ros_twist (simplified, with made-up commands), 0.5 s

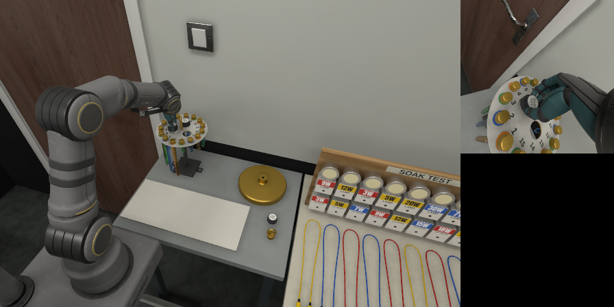R 547 31 228, 3 -2 -100, 91 42 2, 23, tips 13 22 104, 20 58 105, 5 56 106. Base. Camera -151 -391 847, 69 21 -69, 30 -95 1

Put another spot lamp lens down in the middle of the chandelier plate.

twist: {linear: {x: 0.001, y: 0.001, z: -0.016}, angular: {x: 0.00, y: 0.00, z: 0.00}}
gripper: {position: 0.008}
thumb: {thumb_x: 0.000, thumb_y: 0.000, thumb_z: 0.000}
index: {index_x: 0.000, index_y: -0.002, index_z: -0.001}
middle: {middle_x: 0.000, middle_y: 0.000, middle_z: 0.000}
cmd_vel: {linear: {x: 0.000, y: 0.000}, angular: {z: 0.000}}
